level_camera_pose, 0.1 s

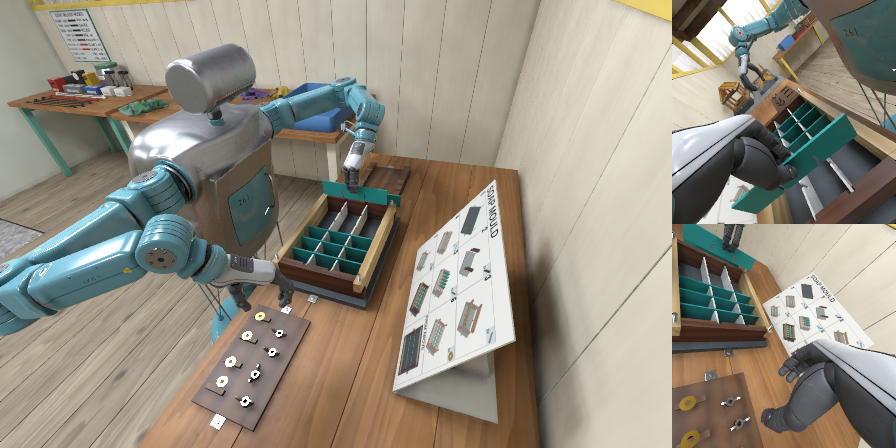R -174 488 377, 0 100 0, 97 0 22, 52, tips 15 13 124, 21 80 125, 4 80 125. L 19 507 800, -3 100 -7, 38 8 92, 0, tips 15 -39 124, 20 -53 125, 4 -54 124. Base. Camera 660, -4 63 78, 100 7 0
R457622344500600500597500522052t500500500i500500500m500500500 L505627450497600493538508592000t500500500i500500500m500500500 B500500500

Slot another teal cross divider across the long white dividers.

L499628438497600492537508592000t501487496i500509496m500504498
